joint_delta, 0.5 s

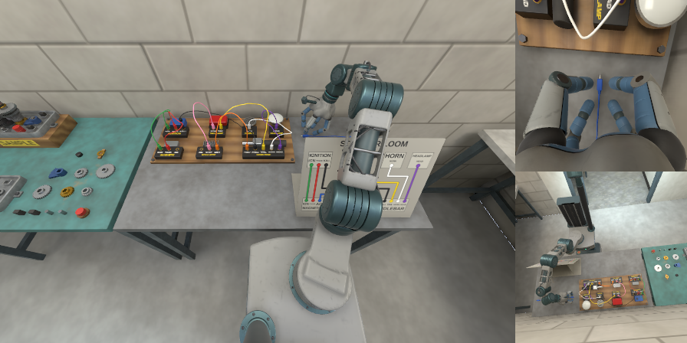R joints 21 -8 47 67 -37 66 59, 684 -59 904, -3 26 -97, 78 -60 -18, 43, tips 0 -31 157, 31 0 157, 0 31 157, -31 0 157. Torso joints 575. Base. Head 2 56. Camera 11 165 1534, 56 2 -83, 3 -100 0

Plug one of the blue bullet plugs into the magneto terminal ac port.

R508474493555557451474492t500504500i495500499m500495499r507500499 B500500500
